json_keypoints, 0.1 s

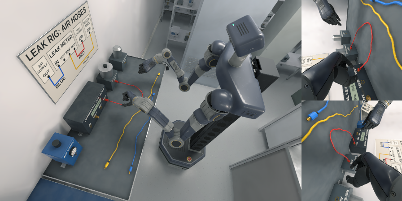R 562 -152 132, 72 -19 -67, 26 97 0, 14, tips 15 26 124, 15 67 125, 7 43 74, -10 40 66, -22 39 59. L 583 172 131, 73 16 -66, -20 98 1, 14, tips 15 -26 124, 15 -67 125, 7 -43 74, -10 -40 66, -21 -39 60. Base. Camera 345 685 943, 7 -58 -81, -97 -24 9
{"right": {"points": [475.3, -129.7, 212.5, 557.3, -168.9, 132.2, 566.0, -135.9, 132.2], "thumb": [14.9, 26.2, 124.2], "index": [15.0, 67.4, 125.1], "middle": [6.7, 43.4, 73.6], "ring": [-10.2, 40.0, 65.8], "little": [-21.6, 38.7, 59.3]}, "left": {"points": [495.6, 152.8, 211.1, 579.9, 188.4, 131.5, 586.9, 154.7, 131.3], "thumb": [15.1, -26.0, 124.4], "index": [15.1, -67.5, 125.2], "middle": [6.6, -43.4, 73.9], "ring": [-10.0, -40.2, 65.9], "little": [-21.5, -39.2, 59.9]}, "base": [0.0, 0.0, 0.000]}

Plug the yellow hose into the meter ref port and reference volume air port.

{"right": {"points": [465.5, -128.0, 210.0, 539.7, -180.3, 129.6, 553.9, -148.9, 129.7], "thumb": [14.8, 26.3, 124.2], "index": [14.8, 67.1, 125.0], "middle": [6.6, 43.7, 73.2], "ring": [-10.2, 39.9, 65.8], "little": [-21.3, 38.5, 59.2]}, "left": {"points": [495.8, 181.0, 208.9, 575.1, 227.7, 130.0, 586.4, 195.4, 129.6], "thumb": [14.9, -26.0, 123.8], "index": [15.0, -67.5, 125.8], "middle": [5.7, -43.2, 73.7], "ring": [-10.0, -40.1, 65.9], "little": [-21.0, -39.3, 59.2]}, "base": [0.1, 0.0, 0.000]}
